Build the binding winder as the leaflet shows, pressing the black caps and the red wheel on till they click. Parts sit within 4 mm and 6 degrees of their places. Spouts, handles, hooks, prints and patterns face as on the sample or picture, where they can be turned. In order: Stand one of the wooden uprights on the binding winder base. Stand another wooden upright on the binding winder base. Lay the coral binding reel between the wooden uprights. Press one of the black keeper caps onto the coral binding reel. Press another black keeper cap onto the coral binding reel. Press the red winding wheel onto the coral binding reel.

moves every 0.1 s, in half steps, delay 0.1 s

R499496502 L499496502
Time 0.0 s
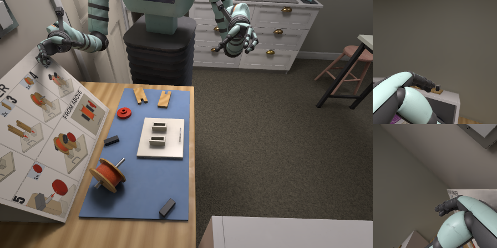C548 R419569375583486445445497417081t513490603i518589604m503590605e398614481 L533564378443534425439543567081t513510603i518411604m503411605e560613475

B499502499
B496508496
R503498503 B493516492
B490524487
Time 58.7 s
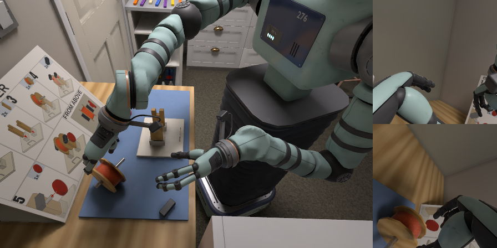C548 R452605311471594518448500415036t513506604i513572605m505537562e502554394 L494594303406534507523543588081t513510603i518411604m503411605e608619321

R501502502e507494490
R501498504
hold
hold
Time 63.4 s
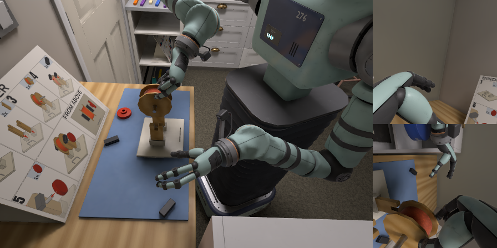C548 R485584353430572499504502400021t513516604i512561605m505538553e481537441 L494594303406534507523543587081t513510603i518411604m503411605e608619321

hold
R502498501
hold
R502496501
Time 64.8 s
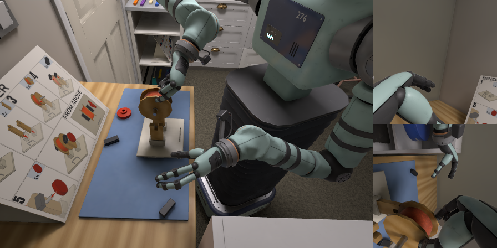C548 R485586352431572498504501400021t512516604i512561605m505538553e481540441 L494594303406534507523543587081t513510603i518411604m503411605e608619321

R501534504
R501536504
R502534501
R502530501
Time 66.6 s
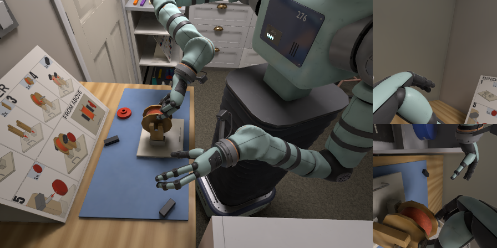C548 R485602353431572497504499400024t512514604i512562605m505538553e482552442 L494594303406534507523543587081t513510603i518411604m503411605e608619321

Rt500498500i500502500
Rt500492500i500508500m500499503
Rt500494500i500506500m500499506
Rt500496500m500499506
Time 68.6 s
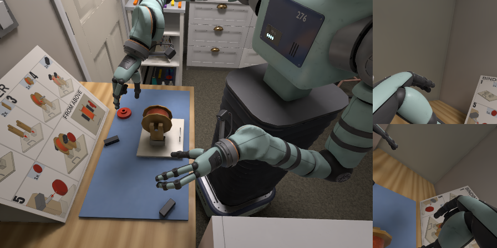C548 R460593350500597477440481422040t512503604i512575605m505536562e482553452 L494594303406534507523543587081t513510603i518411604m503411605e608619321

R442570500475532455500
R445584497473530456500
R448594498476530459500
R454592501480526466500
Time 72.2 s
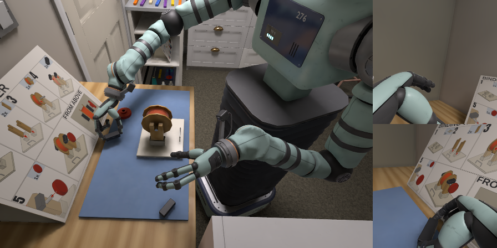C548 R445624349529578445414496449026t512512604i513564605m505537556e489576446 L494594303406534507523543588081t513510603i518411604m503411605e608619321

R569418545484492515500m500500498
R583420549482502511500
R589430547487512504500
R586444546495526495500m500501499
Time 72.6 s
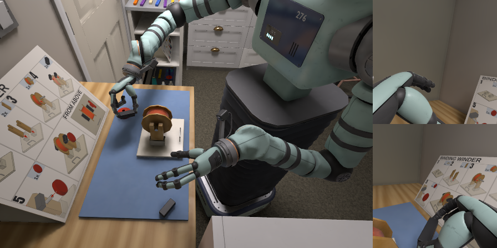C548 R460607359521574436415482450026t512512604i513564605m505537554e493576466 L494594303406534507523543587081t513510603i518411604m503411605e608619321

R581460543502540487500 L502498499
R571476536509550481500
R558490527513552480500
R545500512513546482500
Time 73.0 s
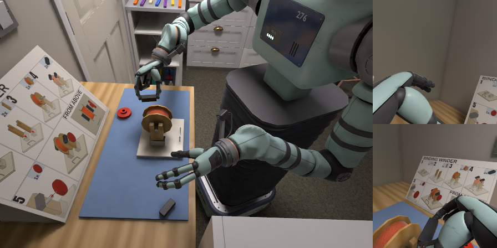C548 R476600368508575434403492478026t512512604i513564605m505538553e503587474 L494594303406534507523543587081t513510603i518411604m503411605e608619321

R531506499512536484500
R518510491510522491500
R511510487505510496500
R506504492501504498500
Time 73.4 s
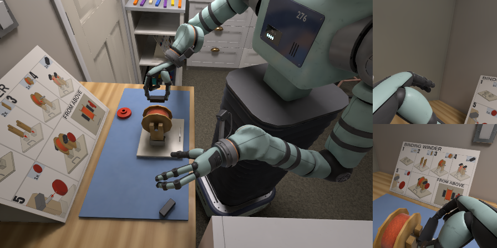C548 R481602367501579439400502501026t512512604i513564605m505538553e505595464 L494594303406534507523543587081t513510603i518411604m503411605e608619321

hold
hold
hold
R503498495
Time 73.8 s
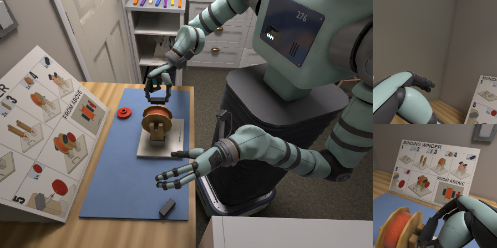C548 R481602367501579439400503502026t512512604i513564605m505538553e506596462 L494594303406534507523543587081t513510603i518411604m503411605e608619321

R501498489
R501498481
R502500477500498500500
R501504481
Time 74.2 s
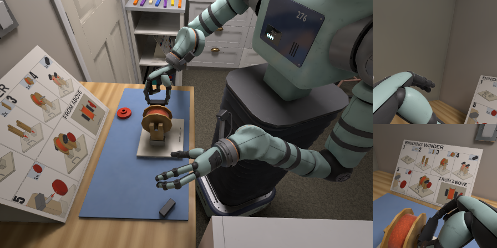C548 R481603363501579439400503502026t512512604i513564605m505538553e505596459 L494594303406534507523543587081t513510603i518411604m503411605e608619321

R501506489
R503506495
R502506499
R502506501
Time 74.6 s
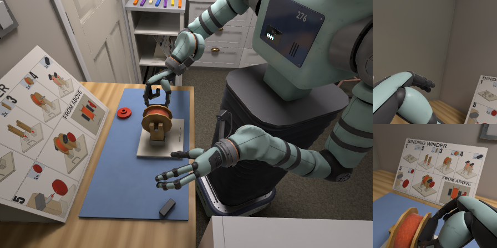C548 R481605361502579439400503501026t512512604i513564605m505538553e505597457 L494594303406534507523543587081t513510603i518411604m503411605e608619321

R502504501
hold
Rt502519497
hold
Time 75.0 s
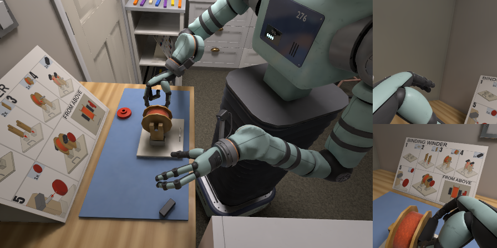C548 R481606361502579439400503501026t512512604i513565605m505538553e506597457 L494594303406534507523543587081t513510603i518411604m503411605e608619321

hold
R502500501t503526493i503476493
R502502499t503531491i503471491
R502506499t503532491i503470491
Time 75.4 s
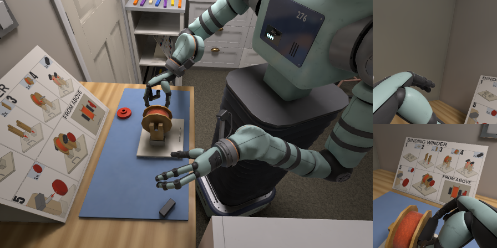C548 R481606361502579439400503501026t513513604i512565605m505538553e506597457 L494594303406534507523543587081t513510603i518411604m503411605e608619321

R502510499
R502512499i505470491
R501516498
R501518496
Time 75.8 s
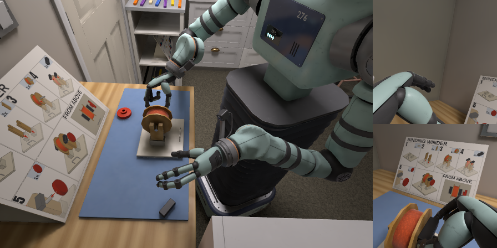C548 R481607361501579439400502501025t515513605i511565605m505538553e506598458 L494594303406534507523543587081t513510603i518411604m503411605e608619321

R501516498
R501516498
hold
hold
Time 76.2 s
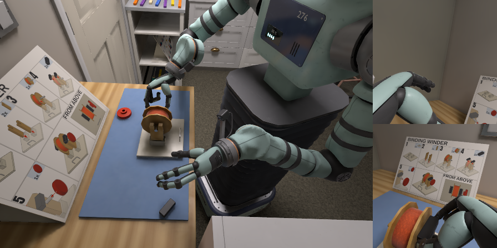C548 R481608361501579438400502501025t516513605i511565605m505538553e507598458 L494594303406534507523543587081t513510603i518411604m503411605e608619321

hold
R501508498
R501504498
R502498499
R502492501
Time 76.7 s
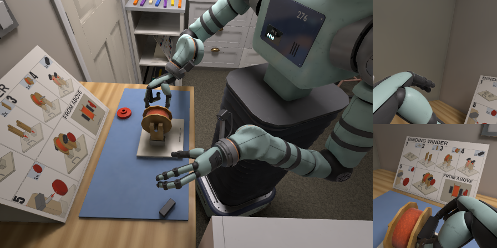C548 R481608361502579439400502501025t515513605i511565605m505538553e507598458 L494594303406534507523543587081t513510603i518411604m503411605e608619321

R501490502e493492498
R501488502
R503490503
hold
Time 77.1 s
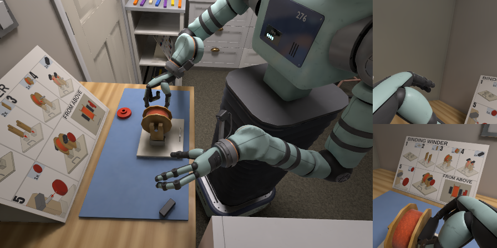C548 R481607361502579439400503501025t513513605i511565605m505538553e506597458 L494594303406535507523543587081t513510603i518411604m503411605e608619321

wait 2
Rt504531491i505469490 Lm500501500
Li498500500m500513500
Li497500500m500540488
Li496500500m501547471
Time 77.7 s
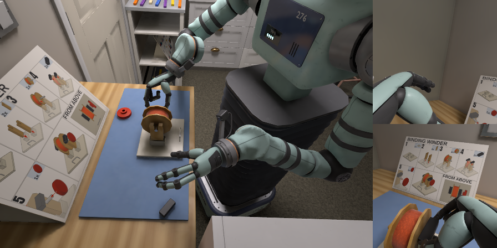C548 R481607361502579439400503501025t513513605i511565605m505538553e506597458 L494594303406534507523543587081t513510603i517411604m503413605e608619321

Li497500500m502537460
Li498500500m502517468
hold
hold
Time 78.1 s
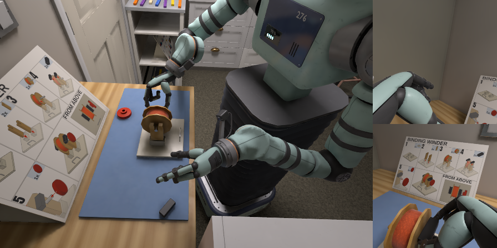C548 R481607361502579439400503501025t514513605i511565605m505538553e506597458 L494594303406534507523543587061t513510603i514411604m505462568e608619321

Rt505531490
Lm500500499
R503500503
Rt502516497i503484497
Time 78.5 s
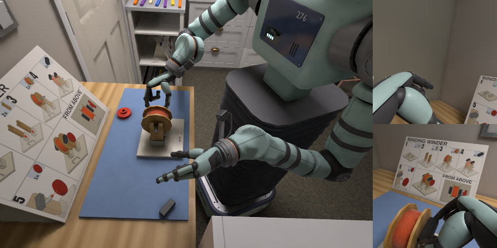C548 R481607361502579439400503501025t514514605i511565605m505538553e506597458 L494594303406534507523543587061t513510603i513411604m505463563e608619321

R502500501t499500500i500499500
Rt498499500i500501500
Rt498498500i499501500
Rt499498500i500501500
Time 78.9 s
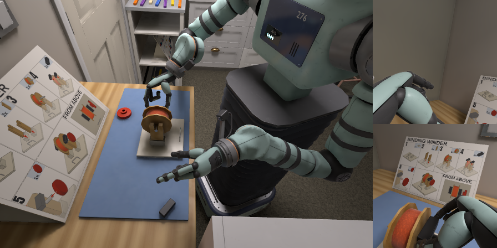C548 R481607361502579439400503501028t515512605i511567605m505538553e506597458 L494594303406534507523543587061t513511603i513411604m505463563e608619321

R501498502t499497500i500502500
Rt499492500i500507500m500499503
Rt499495500i501506500m500499506
Ri501503500m500498506
Rt499500500m500500505
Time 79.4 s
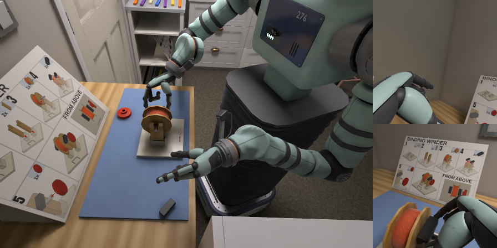C548 R481607361502579439400503501036t513506605i511573605m505537556e506597458 L494594303406534507523543587061t513511603i513411604m505463563e608619321

R502494501t500497500i501502500m500500504 L501500496501498496500t500495501i500505501
R502486506m500501503 L498506486499496490500t500489501i500511501
R502472514t500498500 L496518472501492481500t500492501i500508501
R501454525 L494534456503488466500t500494500i500506500
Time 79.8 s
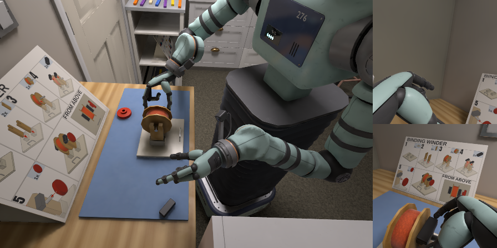C548 R481606362502579439400503501039t513504605i513575605m505536561e506597458 L494595302408538506523542588054t513506604i513417605m505463563e607619320

R498446542 L493546452503490453500t500495500i500504500
R493448564e490470553 L492554459505496446500t500492501i500509501m500500499e456488463
R492466579 L494556471509506443500t500498500i500502500m499500500
R492498588 L499554488509516445500t500499500m499500500
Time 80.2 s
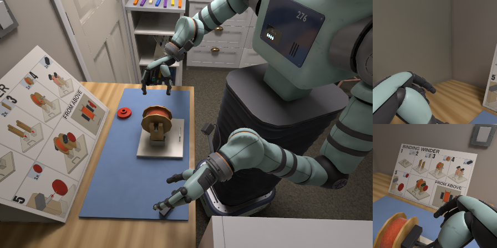C548 R480596371502579439400503501040t513503605i513575605m505537562e504593465 L492607292424565502529531590042t513498605i513425605m505463562e600617314

R493522577 L501548504511524451500m500500501
R495530555 L502538514511530457500m501500500
R499526532 L502532516510528468500
L503528512507520479500
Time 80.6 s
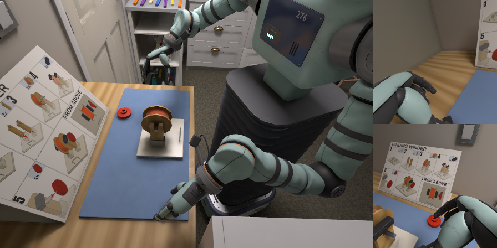C548 R478599387502579439400503501040t513503605i513575605m505537562e511590483 L493619292455587518552509585040t513497605i513425605m505463563e593614307

R500500500 L502522506505512488500
L501516504
L502508501
hold
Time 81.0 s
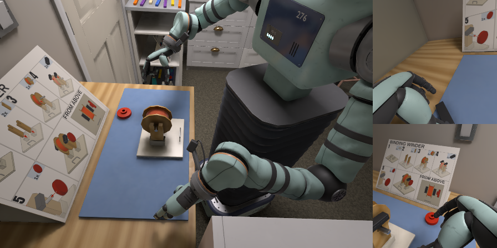C548 R478601388502579439400503501040t513503605i513575605m505537562e513590485 L493625294467591526561500579040t513497605i513424605m506463562e591613305

hold
hold
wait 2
L502500501500502500500
L502504501
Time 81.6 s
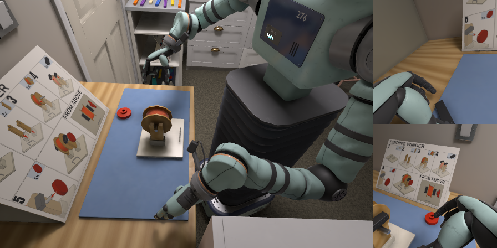C548 R478601388502579439400503501040t513503605i513575605m505537562e513590485 L493625294467591526561500579040t513497605i513424605m506463562e592613305

L502510499
L501514498
L502516499500502500500
L502516499t500498500i500503500
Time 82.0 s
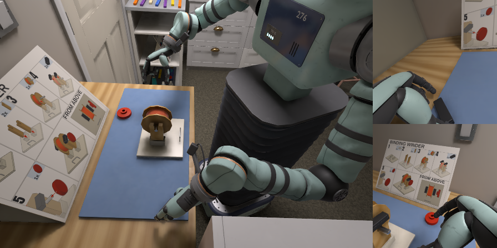C548 R478601388502579439400503501040t513503605i513575605m505537562e513590485 L493628294467591526562500579040t513497605i513424605m506463562e593613305

L502512499t500496500i500506500
L502506499
Lt500497500i500506500
Lt500497500i500505500
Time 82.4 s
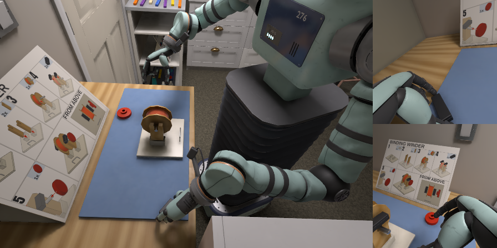C548 R478601388502579439400503501040t513503605i513575605m505537562e513590485 L493631294467591527562500578035t513494605i513429605m506463562e594613305

Lt500497500i500505500
Lt500497500i499505500
Lt500496500i499505500
Lt500500499i500501500
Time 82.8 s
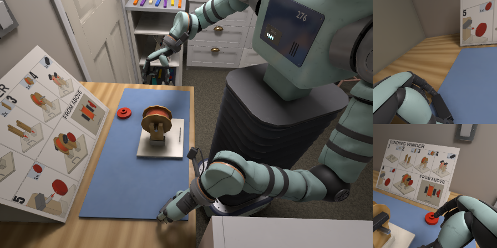C548 R478601388502579439400503501040t513503605i513575605m505537562e513590485 L493631294467591527562500578030t513491605i513435605m506463562e594613305

Lt500494499i501506499m500500499
Lt501487499i502512498m500500497
Lt501483498i502516497
Lm500500497
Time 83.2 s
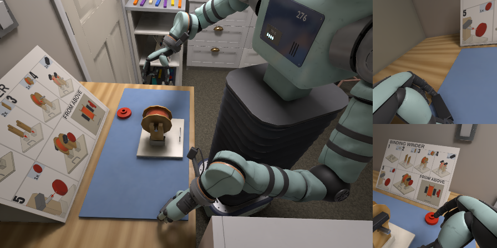C548 R478601388502579439400503501040t513503605i513575605m505537562e513590485 L493631294467591527562500578028t513490604i513436605m506463561e594613305

L502496501t501482497i501517496m500500497
L501488502e498496494
L499474504498502501500m500500497e494496493
L497452518493506498500e480496497
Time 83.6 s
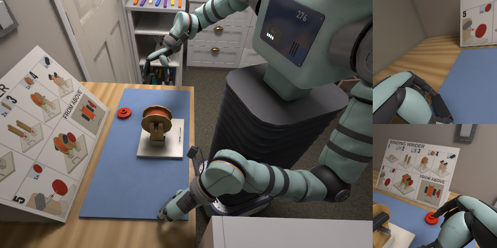C548 R478601388502579439400503501040t513503605i513575605m505537562e513590485 L493629294467591526563500578027t513489604i512437605m506463557e594613304

L492432531486510496500e463494500
L483418551482518495500m500500498e444490501
L478412569481528493500
L475416580485538492500
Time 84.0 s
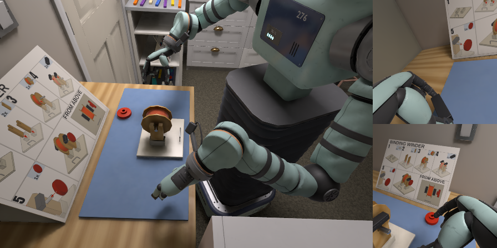C548 R478601388502579439400503501040t513503605i513575605m505537562e513590485 L490615302473594520571506570027t513489604i512437605m506463555e586612304

L475428586493548491500t500483498m500499498
L477446586503554497500
L479464579511556501500
L484482573518556503500
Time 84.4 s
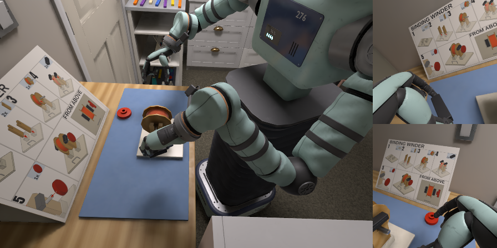C548 R478601389502579439400503501040t513503605i513575605m505537562e513590485 L485601321484596524592505540027t512489604i512437605m506462553e571607306

L485496565523554506500
L489506555521544507500
L493510548518530505500
L497510534511516503500
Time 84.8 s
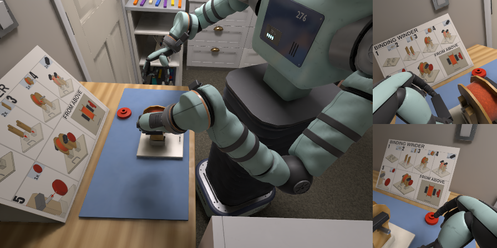C548 R478601388502579439400503501040t513503605i513575605m505537562e513590485 L481601335493591541600505505027t512489604i512437605m506462553e567605306

L502508520505506503500
L503502510
hold
L502498499500500500500
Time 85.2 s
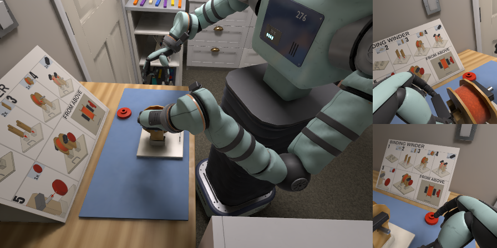C548 R478601389502579439400503501040t513503605i513575605m505537562e513590485 L481602340494589544600507500027t512489604i512437605m506462553e567606308

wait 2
L503498503499500498500
L503498510501502496500
L503498518501504496500
L504500522501504496500
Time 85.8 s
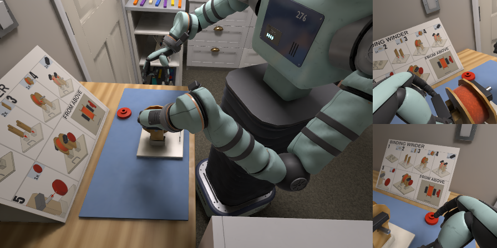C548 R478601388502579439400503501040t513503605i513575605m505537562e513590485 L481603340496590544600505500027t512489604i512437605m506462553e567606308

L505504517501502496500
L503506510
L501508504
L502508501
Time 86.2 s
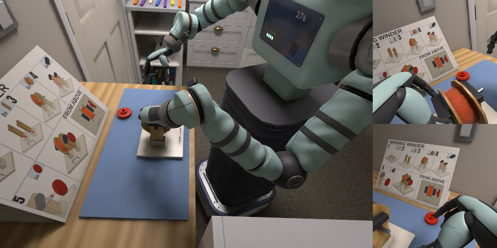C548 R478601389502579439400503501040t513503605i513575605m505537562e513590485 L482604344499589545600502498027t512489604i512437605m506462553e566606309

L502506499
L502502499
hold
hold
